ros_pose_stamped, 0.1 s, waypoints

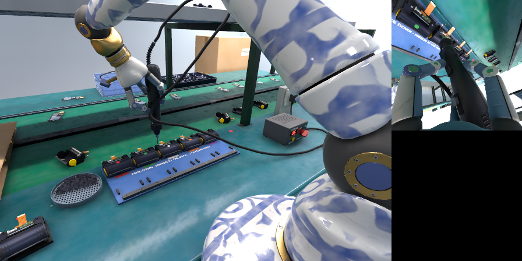R 598 -8 189, -5 -54 -84, 29 -82 50, 37, tips 0 -32 146, 20 11 148, -22 10 149. Base. Camera 41 283 399, 69 -57 -44, -63 -78 3
pose: {position: {x: 0.5983, y: -0.0077, z: 0.1890}, orientation: {x: 0.951, y: 0.133, z: -0.064, w: 0.273}}
gripper: {position: 0.0371}
thumb: {thumb_x: 0.0000, thumb_y: -0.0324, thumb_z: 0.1459}
index: {index_x: 0.0200, index_y: 0.0115, index_z: 0.1481}
middle: {middle_x: -0.0221, middle_y: 0.0099, middle_z: 0.1485}
base: {forward: 0.0000, left: 0.0000, turn_left: 0.000}

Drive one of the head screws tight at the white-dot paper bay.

pose: {position: {x: 0.5725, y: -0.0150, z: 0.2067}, orientation: {x: 0.950, y: 0.133, z: -0.064, w: 0.276}}
gripper: {position: 0.0219}
thumb: {thumb_x: 0.0000, thumb_y: -0.0239, thumb_z: 0.1437}
index: {index_x: 0.0027, index_y: 0.0014, index_z: 0.1401}
middle: {middle_x: -0.0044, middle_y: 0.0017, middle_z: 0.1406}
base: {forward: 0.0006, left: 0.0001, turn_left: -0.001}
